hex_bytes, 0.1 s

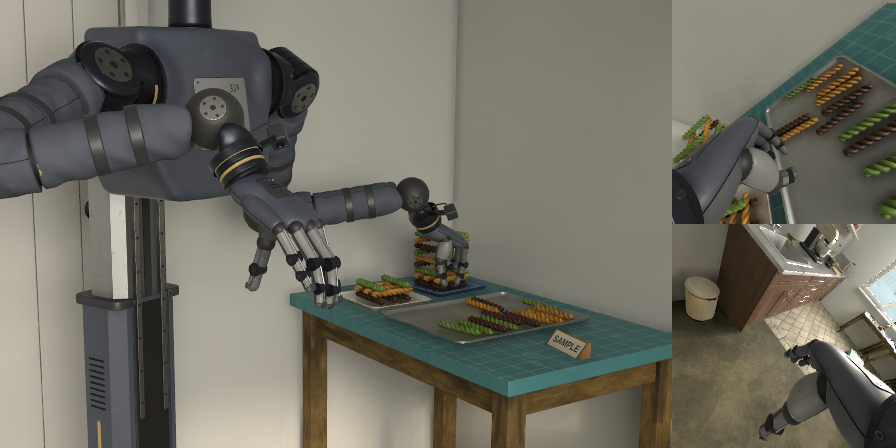R -51 257 1095, 0 100 0, 82 0 -57, 96, tips 15 -12 123, 21 106 124, 4 106 125, -13 107 122, -28 104 102. L 254 462 2050, 0 100 0, -81 -1 -59, 10, tips 15 -29 125, 15 -65 126, 7 -43 74, -10 -41 65, -22 -39 59. Base. Camera 541, 0 16 99, 100 0 0

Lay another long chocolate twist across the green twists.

80080080080080080000080080080080080080080080080080080080080080080092C78984C7FE7FF7E4E37800800800800800800800800800800800800800800800800800800
